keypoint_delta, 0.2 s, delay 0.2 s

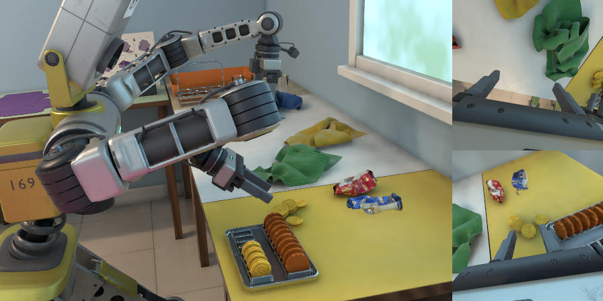R 54 451 937, 80 61 -4, -3 -2 -100, 49. L 80 334 1282, -14 99 -3, 21 0 -98, 110. Base. Camera 514, -3 35 94, 100 7 0

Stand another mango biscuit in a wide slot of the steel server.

R498509503506494492498497492 L500500500 B500500500
